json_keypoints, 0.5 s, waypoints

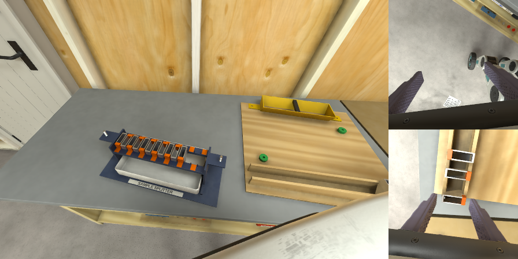R 101 -725 94, 0 1 -100, 90 -44 0, 68. L 180 449 235, 0 0 -100, 29 -96 0, 128. Base. Head -17 48. Camera 145 -23 541, 63 -20 -75, -30 -96 0
{"right": {"points": [100.2, -726.3, 214.2, 61.2, -705.8, 94.3, 139.8, -744.7, 94.1]}, "left": {"points": [180.4, 449.6, 355.1, 201.6, 378.6, 235.1, 158.6, 520.3, 235.0]}, "base": [0.0, 0.0, 0.000], "head": [-0.301, 0.846]}

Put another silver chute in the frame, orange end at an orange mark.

{"right": {"points": [99.5, -729.3, 196.9, 60.3, -710.1, 76.8, 139.0, -748.8, 77.0]}, "left": {"points": [180.4, 449.9, 354.9, 201.5, 379.0, 234.9, 158.5, 520.6, 234.9]}, "head": [-0.299, 0.846]}
